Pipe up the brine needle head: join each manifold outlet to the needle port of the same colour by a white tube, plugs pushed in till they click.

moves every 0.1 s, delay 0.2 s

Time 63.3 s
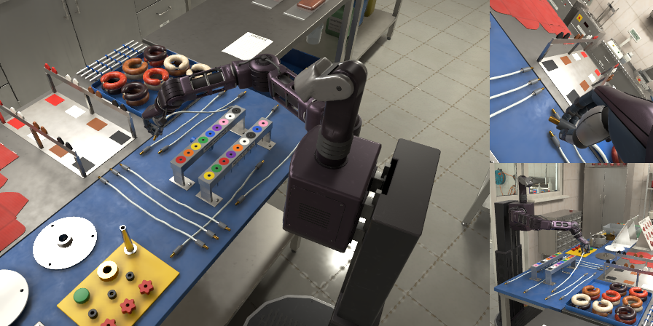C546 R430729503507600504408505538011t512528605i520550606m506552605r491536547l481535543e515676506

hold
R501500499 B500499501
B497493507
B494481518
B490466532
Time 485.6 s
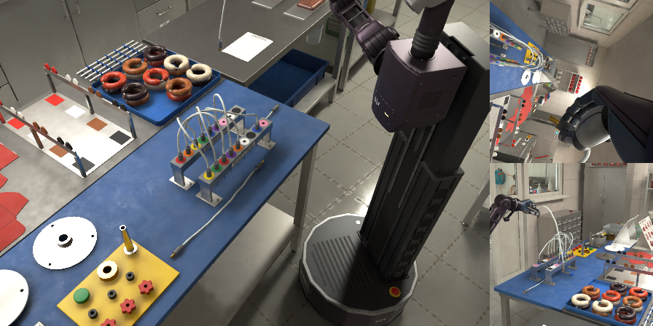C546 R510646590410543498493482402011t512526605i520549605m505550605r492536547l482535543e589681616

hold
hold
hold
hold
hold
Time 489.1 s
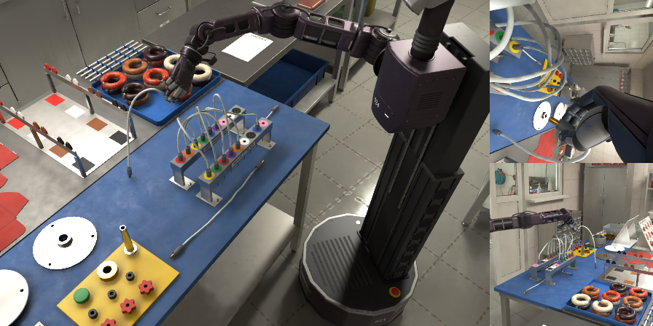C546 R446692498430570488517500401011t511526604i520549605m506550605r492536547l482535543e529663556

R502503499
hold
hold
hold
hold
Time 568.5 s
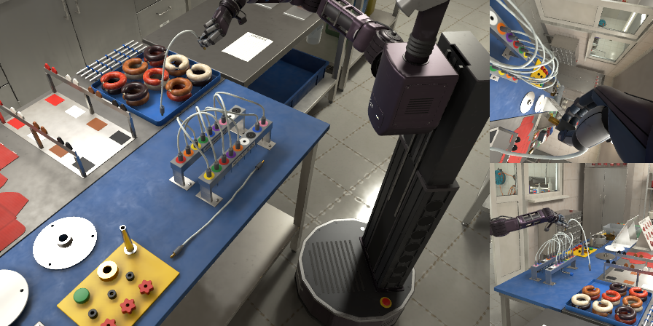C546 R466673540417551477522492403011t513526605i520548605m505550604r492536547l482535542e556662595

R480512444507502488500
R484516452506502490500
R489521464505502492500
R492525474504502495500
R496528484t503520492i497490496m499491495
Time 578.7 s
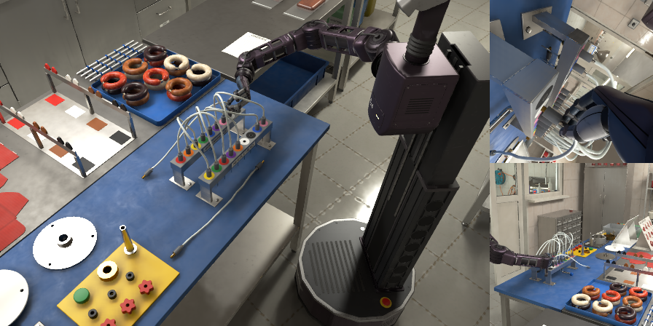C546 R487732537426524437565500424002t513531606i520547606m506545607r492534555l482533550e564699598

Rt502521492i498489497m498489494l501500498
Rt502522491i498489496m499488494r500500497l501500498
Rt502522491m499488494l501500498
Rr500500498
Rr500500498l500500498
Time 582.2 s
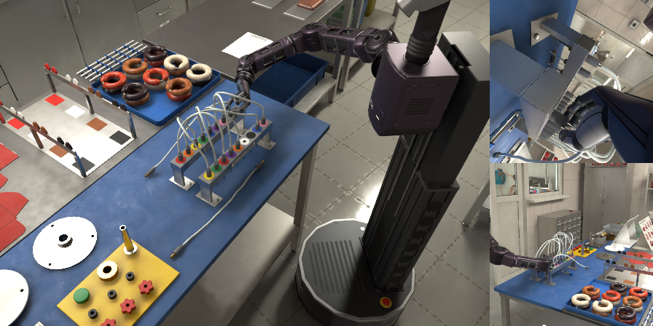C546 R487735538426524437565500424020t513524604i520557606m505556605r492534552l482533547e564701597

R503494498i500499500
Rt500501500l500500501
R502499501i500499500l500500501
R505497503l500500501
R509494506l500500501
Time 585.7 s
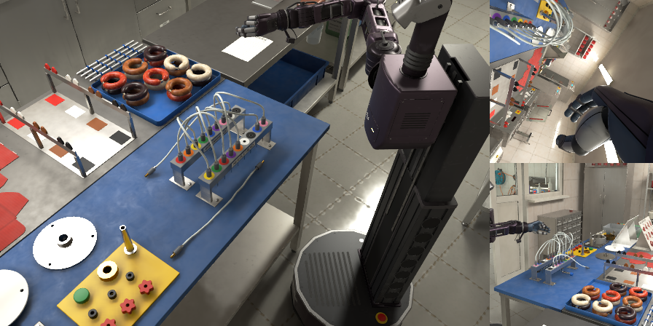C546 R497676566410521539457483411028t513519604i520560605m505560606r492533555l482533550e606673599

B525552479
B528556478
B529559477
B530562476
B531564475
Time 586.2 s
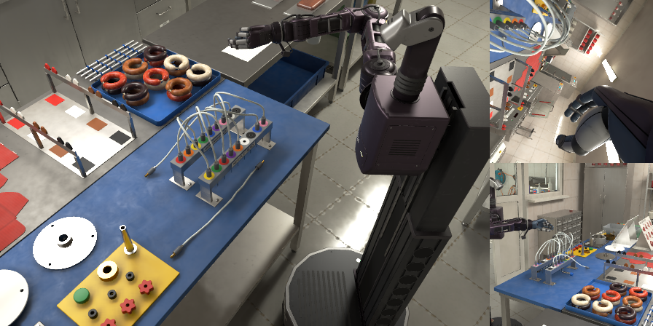C546 R491676549413521545451483414028t513519604i520560605m505560606r492533555l482533550e603673575

B533566474
B534568473
B534569473
B534570473
B535570472
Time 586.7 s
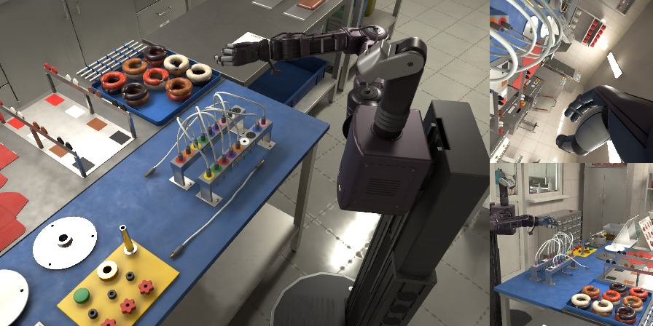C546 R482677526418521553443483419028t513519604i520560605m505560606r492533555l482533550e595673542

B535570472
B535570472
B534570473
B534569473
B534568473
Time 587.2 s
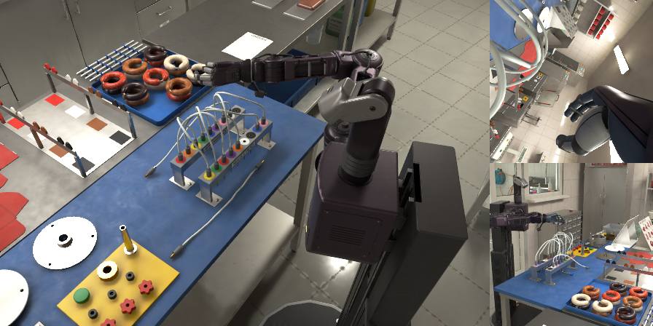C546 R469677504424521561436483425028t513519604i520560605m505560606r492533555l482533550e584673508

B532564474
B531562476
B529560477
B528558477
B526554478
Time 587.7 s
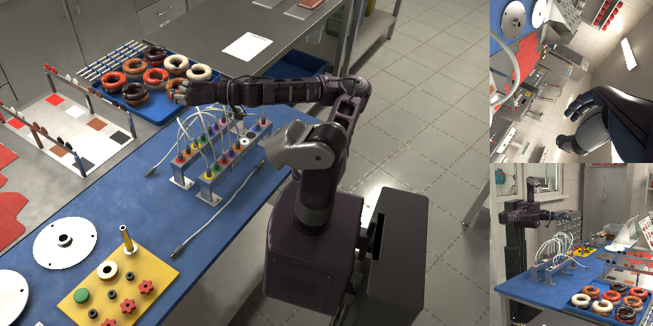C546 R456677484430521568429483432028t513519604i520560605m505560606r492533555l482533550e570673477

B525551480
B523547482
B521542484
B518538485
B516534487
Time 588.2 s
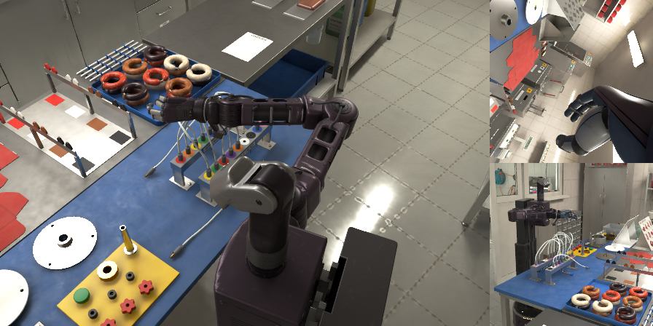C546 R444677469435521573424483437028t513519604i520560605m505560606r492533555l482533550e557673453

B514529489
B511524491
B509518492
B506513494
B504508497
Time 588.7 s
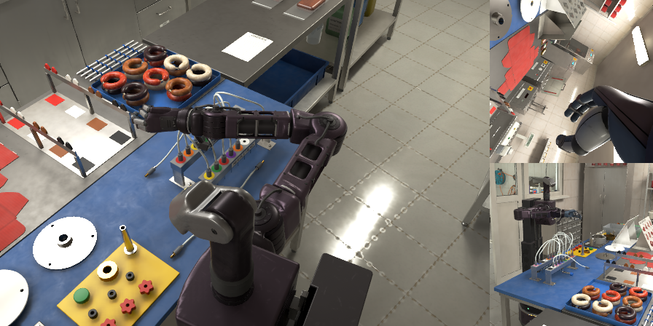C546 R436677460438521575422483440028t513519604i520560605m505560606r492533555l482533550e548673439

hold
hold
hold
R499503499499502499500
R497506500497504497500
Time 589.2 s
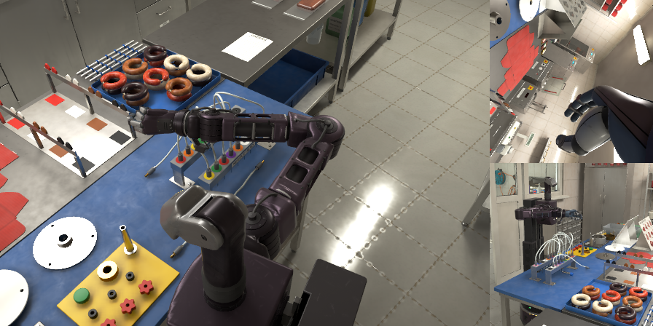C546 R435677459438521576421483441028t513519604i520560605m505560606r492533555l482533550e546673436

R494514502493509494500
R492521504490513492500
R491528506486518490500
R490533508483521489500
R488536509480523489500
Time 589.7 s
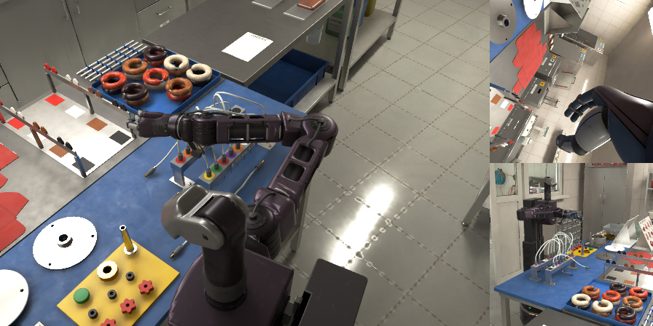C546 R434683461451533580413484453028t513519604i520560605m505560606r492533555l482533550e543673438

R488537510479524491500
R489537511478525493500
R491537513478525496500
R495537517478525499500
R498538521479526502500
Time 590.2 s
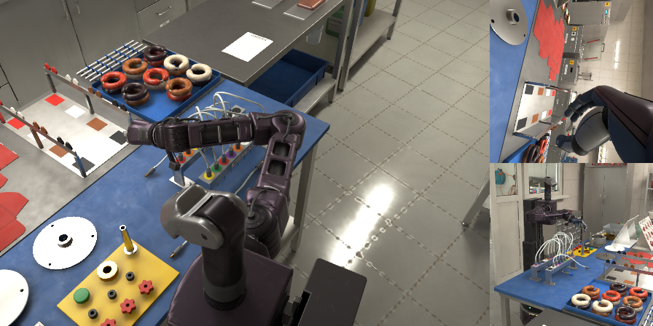C546 R430701466489565575401489495028t513519604i520560605m505560606r492533555l482533550e525676445

R502538526480526504500
R505539529481527507500
R507539532482526510500
R509540534484527512500
R509539533485526513500
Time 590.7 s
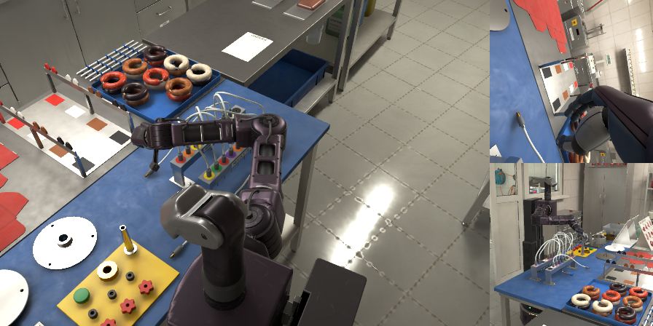C546 R431721477511587547409490540028t513519604i520560605m505560606r492533555l482533550e515681447

R509538531487525514500e494507500
R508534527490523514500e494506500
R507528523493519512500e496507499
R506520516495513509500e497509499
R504512510497509506500
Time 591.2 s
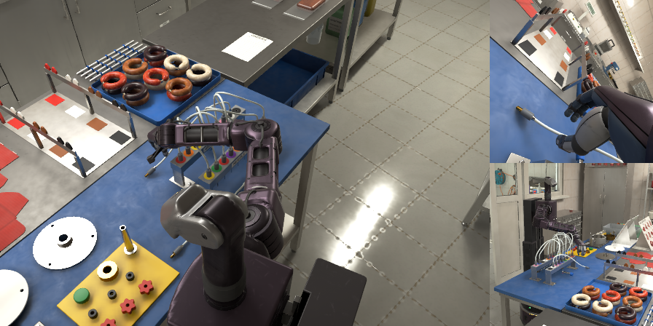C546 R434740492505597522436486576028t513519604i520560605m505560606r492533555l482533550e512685447

R502505504
hold
R500499499500500500500
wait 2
R492504495502499498500
R484509492504498495500
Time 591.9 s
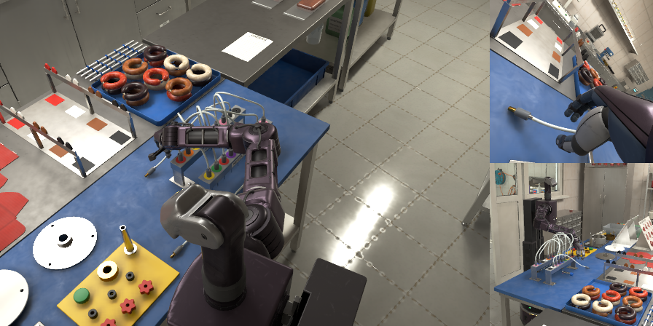C546 R436744496500598518446485583028t513519604i520560605m505560606r492533555l482533550e511688446

R472517487507497491500
R467522486508497489500
R469526487507497490500
R478527491505498493500
R489526496
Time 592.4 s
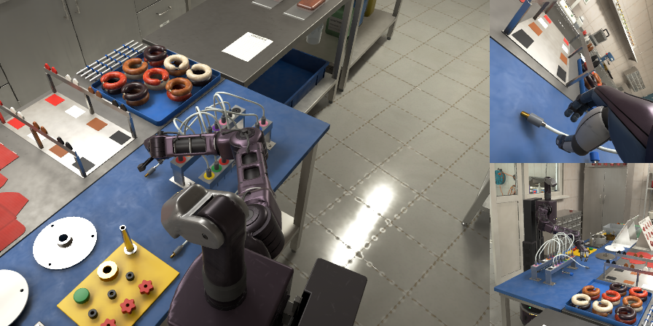C546 R427750492509596525442485580028t513519604i520560605m505560606r492533555l482533550e501692446

R497522500
R501516503
R501511502
hold
hold
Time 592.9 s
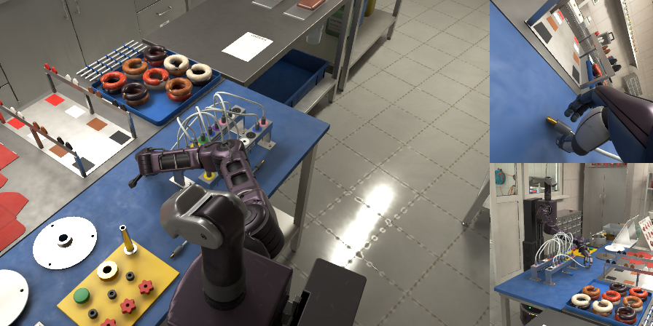C546 R422761491515594529439485578028t513519604i520560605m505560606r492533555l482533550e491699442

R501499499
Rt500504500i500495500m500494500
hold
Rt500504500i500495500m500494500
Rt500504500i500495500m500494500
Ri500495500m500494500
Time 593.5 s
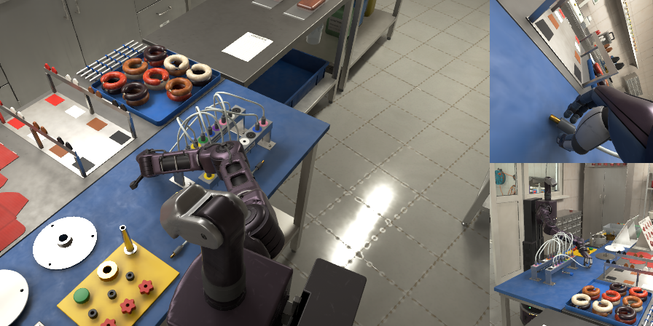C546 R422763492514594529439485578022t513522604i520556605m505556606r492533555l482533550e491700442

Rt500503500i500494500m500494500
Rt500499500i500494500m500499499
Rt500504499i500498499m500497498
Rt501515495i499495497m499493496r500501498l501500499
Rt502524491i498491496m499489495r500500497l501500498
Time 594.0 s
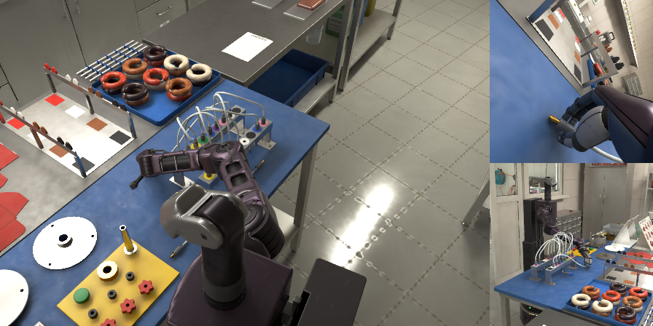C546 R422763492514594529439485578014t513523605i520550606m506550606r492533555l482533550e491700442

Rt503526490i498489496m499488495
Rr500500498l500500498
Rt502524491i498488495m499488494r500500498l500500498
Rr500500498
Rr500500498l501501498
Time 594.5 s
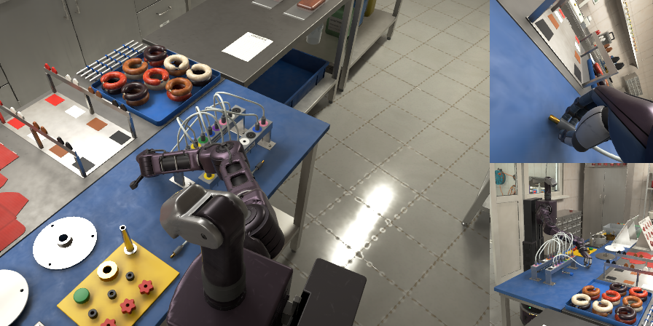C546 R422763492515594529439485578010t513526604i520549605m505549606r492533552l482533547e491700442

hold
Rt503524490r500500498l500500498
R500498499
R500495499
R500490499
R500483499r500501499l500501499
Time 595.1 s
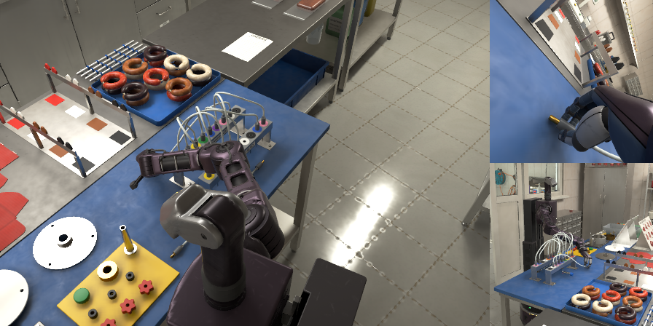C546 R422763492515594529439485578010t513526604i521549605m504549605r492533549l482534544e491700442

R501475499501500499500
R504466501502499498500e508482507
R506457504503497496500
R509450507505495494500r499501499l500501500
R511446510507493492500
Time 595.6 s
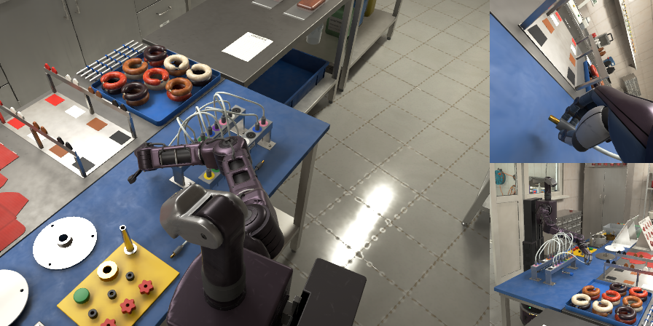C546 R422754492515594531439485578010t513526604i521549605m504549605r492534548l482534543e493696444

R513442512509492490500
R515440514510492489500
R517437515511491489500i497488495r500501500
R518437515512490489500
R518436515513490489500e517479502
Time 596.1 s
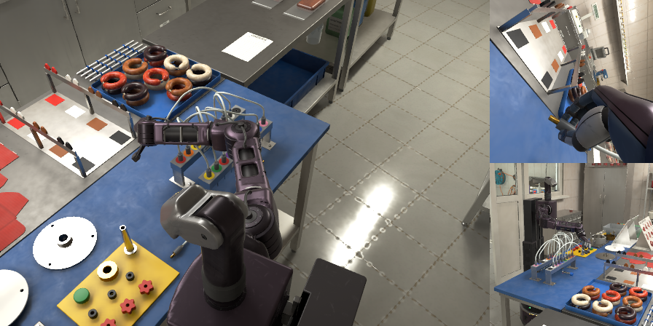C546 R428728498523587544429485568010t513526604i521549605m504549605r491535547l482535543e500685447

R517437515513490490500e515481501
R516439515513491491500e514483500
R515444514512492492500e513487499
R514453511511493493500e511490499
R510464508508494495500e509494499
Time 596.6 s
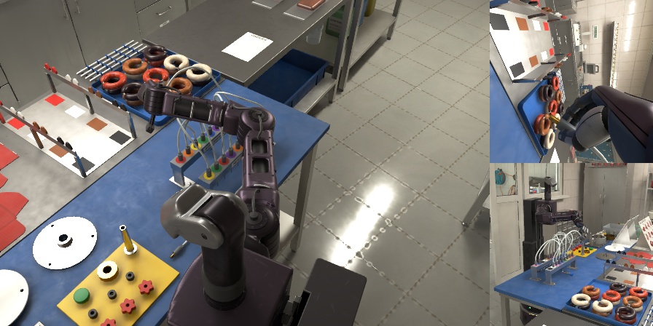C546 R436698506528572564416486553010t513526604i520549605m504549605r491536547l482535543e508676448

R507476505506496497500e507496499
R504486502
hold
hold
hold
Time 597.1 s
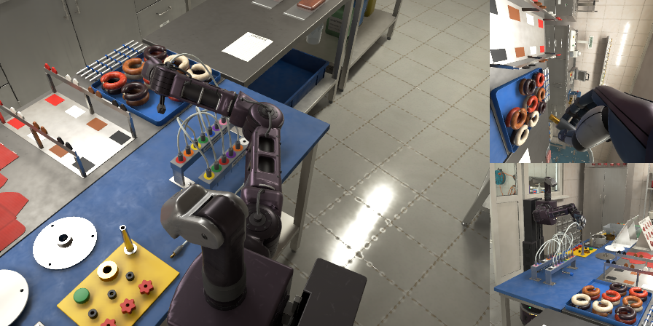C546 R441682511527561574411486544010t513526604i520549605m504549605r491536547l482535543e511672447

hold
hold
R499499499
Rt501524490
R499499498
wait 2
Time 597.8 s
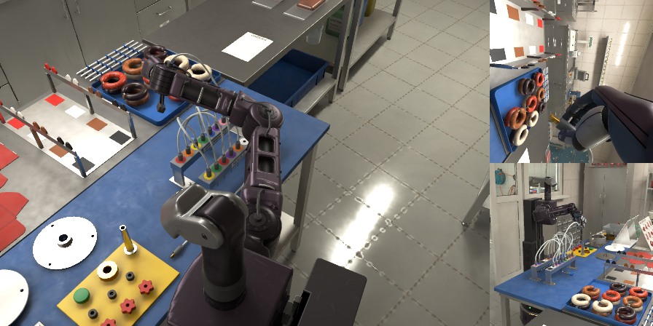C546 R440682511527561574411486544010t513526604i520549605m504549605r491536547l482535543e511672447

R500500499
hold
B495495500
B487485500
B478472500
B470462500
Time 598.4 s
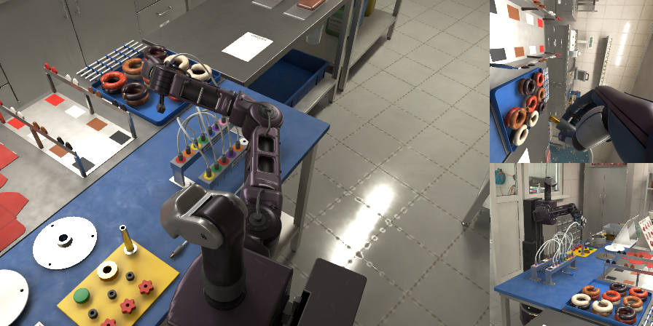C546 R441682511527561575411486544010t512526604i520549605m504549605r491536547l482535543e511672448

R506499502500499500500 B464455500
R502499500 B460452501
B460451501
B462454500
B466459500
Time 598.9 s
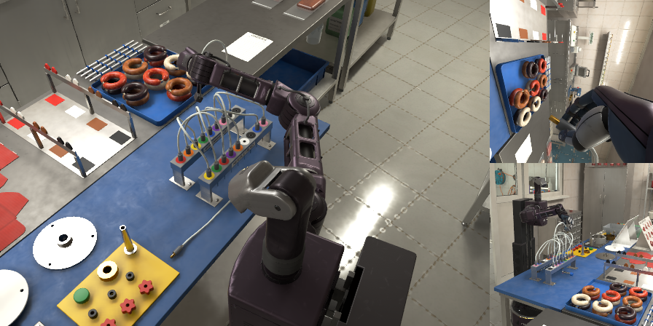C546 R466682524527561575411486543010t512526604i520549605m504549605r491536547l482535543e534672458

B472466500
B481476500
B490488500
hold
hold
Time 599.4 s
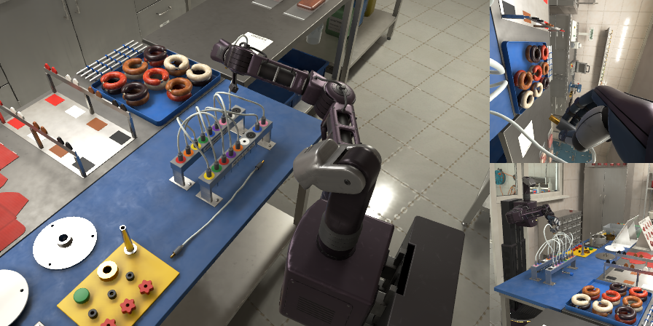C546 R488682533527561575411486543010t512526604i520549605m504549605r491536547l482535543e556672469

hold
hold
hold
hold
hold
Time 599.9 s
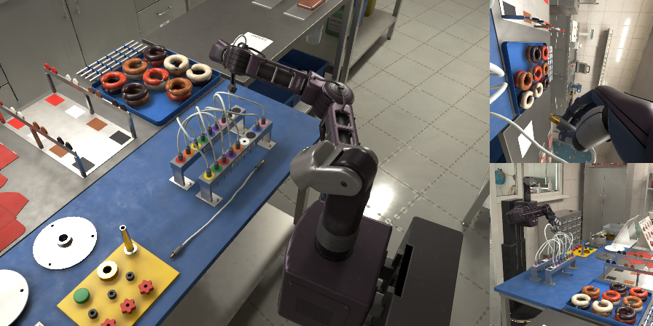C546 R486682533527561575411486543010t512526604i520549605m504549605r491536547l482535543e557672469

hold
hold
hold
R504500495502498501500i497487495m500489495
R508501489504496502500
R515502479507493505500
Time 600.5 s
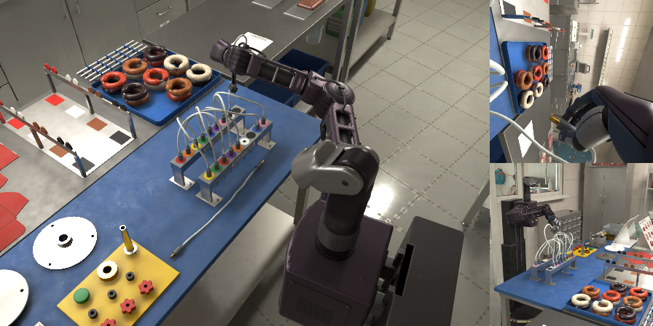C546 R487682533527561575411486543010t512526604i520549605m504549605r491536547l482535543e557672469

R522503471509490507500
R531505461512486510500
R537506454513481512500
R536507455510477510500
R531508462506475506500
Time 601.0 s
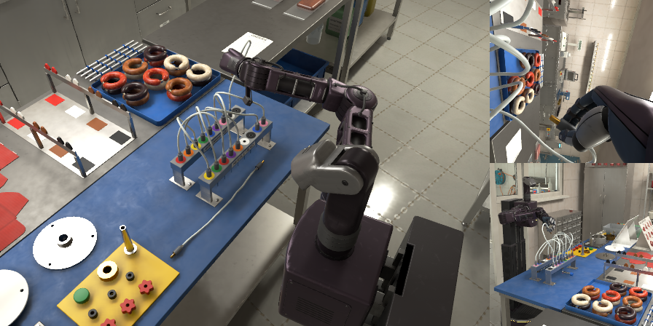C546 R494683523512553584408474529010t512526604i518549605m505549606r491536547l482535543e575674466

R523509474502472500500
R517510483499471495500
R512507492499473492500
R508504497499477492500
R504502500500480492500
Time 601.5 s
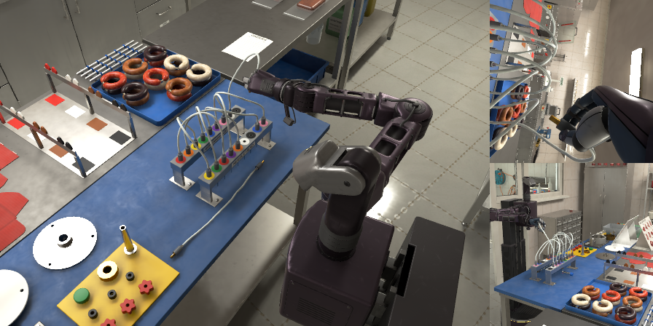C546 R506687508472545585407466487010t512526604i518549605m505549606r491536547l482535543e603671451

R503503500501479491500
R504506499502474489500
R506510497503469487500
R507513496504468486500
R506518495506471490500
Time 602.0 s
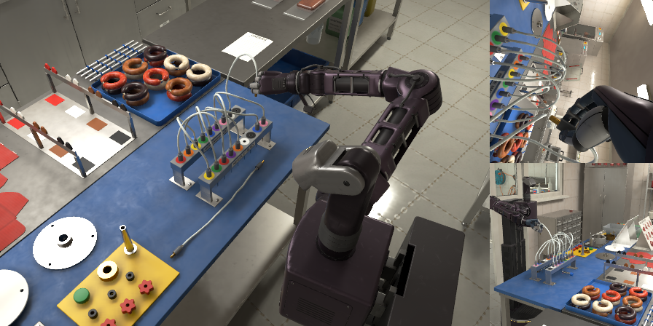C546 R509689507450550570414480453010t512526604i518549605m505549606r491536547l482535543e598647448

R504524495508476496500
R501532493510481503500
R499539492511486508500
R496543491511490512500
R495545491510493514500
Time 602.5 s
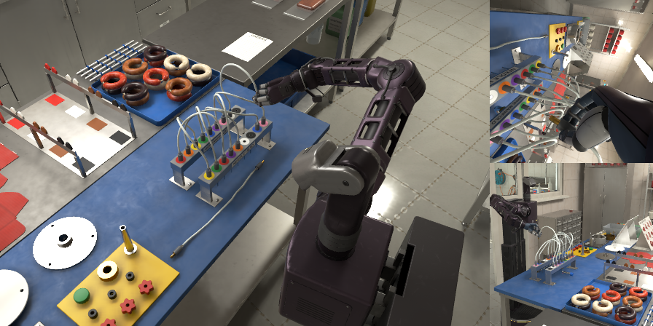C546 R511699504429550549442497419010t512526604i518549605m505549606r491536547l482535543e590648454

R494543493508495513500
R494540496506496510500
R494534498504497507500
R494526499
R496517499
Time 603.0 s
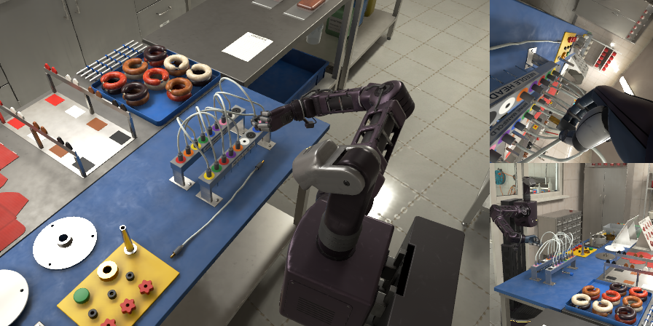C546 R509718501415528545453499412010t512526604i518549605m505549606r491536547l482535543e589666459

R497510499501500500500
R499505499
hold
hold
hold
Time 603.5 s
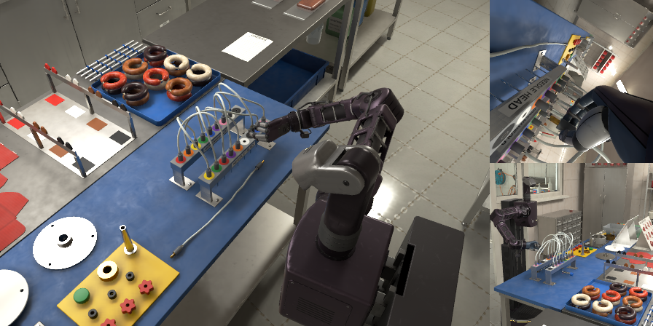C546 R507727501414523545454500411010t512526604i518549605m505549606r491536547l482535543e586672462

R495502502500500499500
R490505505
R484510509499500498500
R482512510499501497500
R486514508
R492514504
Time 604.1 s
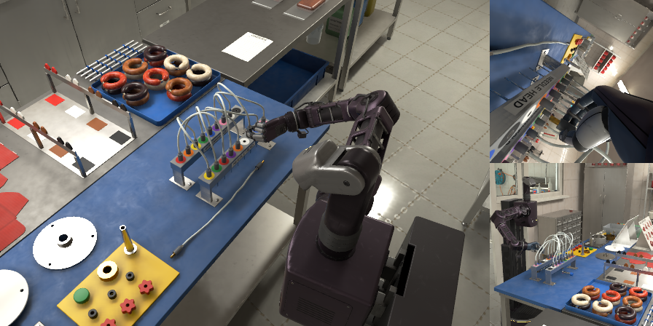C546 R504729503414525544454500411010t512526604i518549605m505549606r491536547l482535543e584675463

R498513500
R499510499
R500507499
R500505499
hold
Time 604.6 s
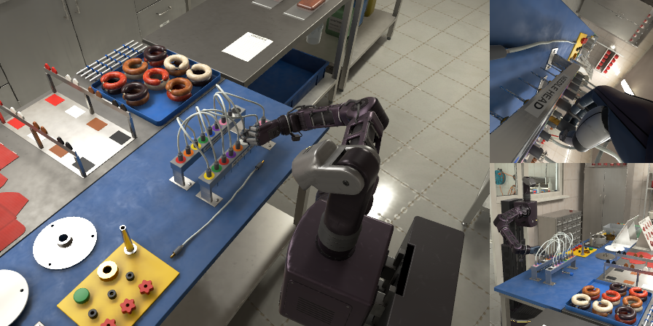C546 R500735506415527545453500412010t511526604i518549605m505549606r491536547l482535543e580682464

hold
hold
hold
R499500499
R499501499t504532484i499483492m500484492
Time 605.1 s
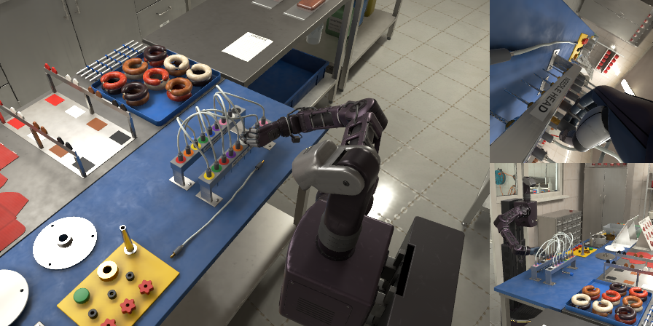C546 R501737506415527545453500412010t511526604i518549605m505549606r491536547l482535543e579682464

R499504500t505534482i498482491m499483491
R500506500i496482491m501482490
R500508502t506535481i492483491
R501510504
R501511504500500499500
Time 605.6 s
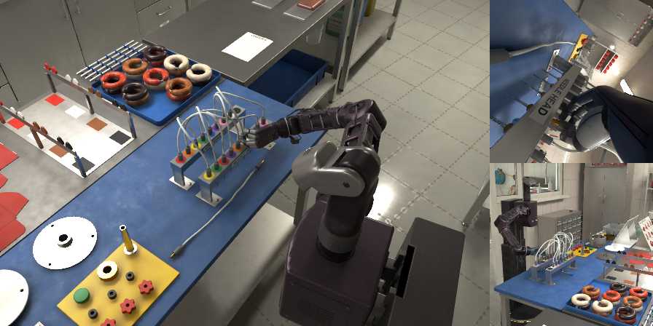C546 R500737505414526545454500411009t510527604i525546604m506550606r491536547l482535543e579683465

R501511503
Rt509533482
hold
hold
Rt511533482i496481491
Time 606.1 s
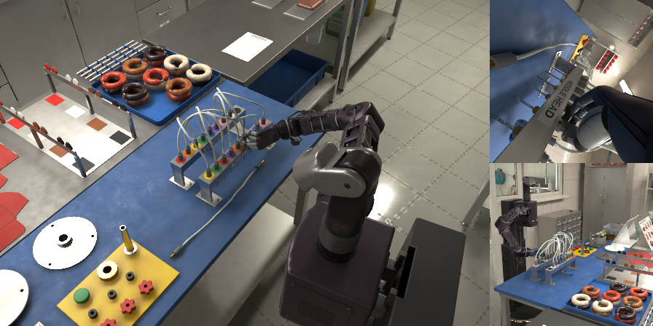C546 R501739505414526544454500411009t508528603i520549605m505550606r491536547l482535543e577685465

R499505502t506518493i498490496m500490495
R499503502t499500500i500499500m500499500
R499502501t500498500i500502500m500502500
R499500501t500496500i500504500m499504500
R499498500t502495500i500505499m500506499r500500501l500500501
Rt503497501i500505500m500505499r500499504l501498504
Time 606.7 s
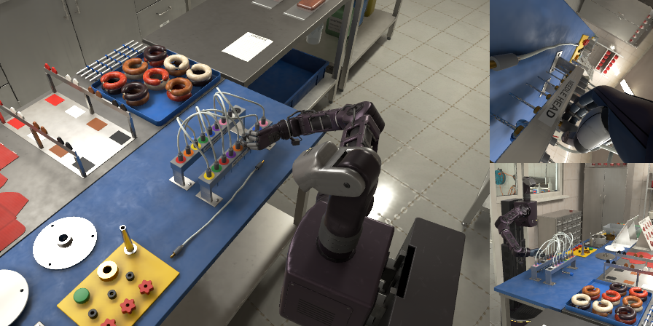C546 R501740505415527545454500411013t508526604i520551605m506552607r491536547l482535543e578685465

Rt503499501r500499503l500499503
Rt503501501i500501501r500499505l501498504
R498497498i500499500r500499504l500499503
R498495498r500499504
R498490499500500501500r500500502
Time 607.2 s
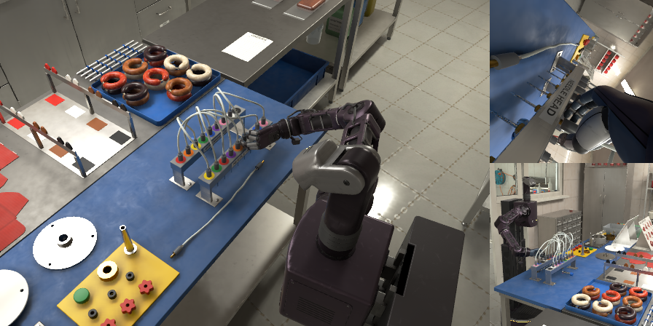C546 R501739506415527545454500411021t511522604i520557605m505555605r491534551l482534547e578684465

R497484500501500502500l501500501
R496482501m500501500
R496485501m500499500
R497491500500500501500m500498500
hold
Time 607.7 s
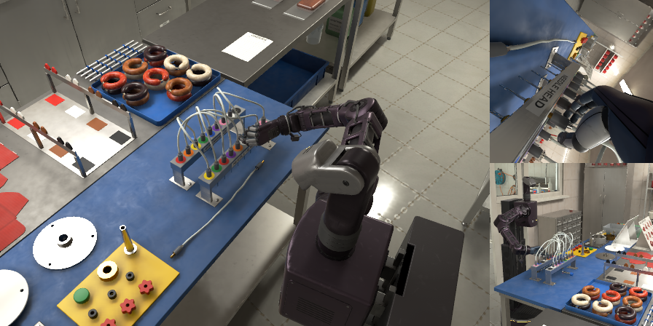C546 R500734506414525545454500411021t512523605i520556605m505557605r492534555l482533549e579682464

hold
R499499499
Rt500506500i500495500m500495500
hold
Rt500506500i500495500m500495500
Rt500506500i500495500m500495500
